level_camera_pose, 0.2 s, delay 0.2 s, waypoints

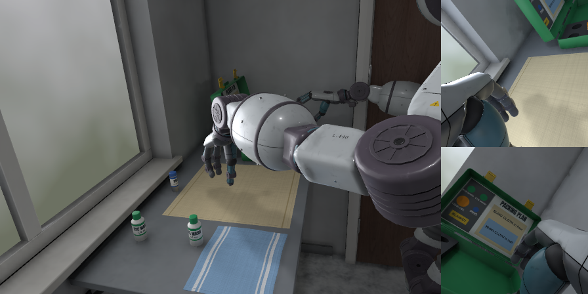R 349 445 1452, -57 79 24, -72 -62 31, 55, tips 21 20 153, 30 96 155, 6 96 154. L -33 433 885, 0 100 0, 53 0 -85, 57, tips 22 -19 153, 30 -97 155, 6 -97 155. Base. Camera 560, -3 36 93, 100 9 0
R587611613443579524428438531055t500500500i500500500m500500500 L492608471500600500553500415057t500500500i500500500m500500500 B500500500

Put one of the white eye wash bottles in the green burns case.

R587611613443579524427438531055 L480607449500600500552500415057t500501500
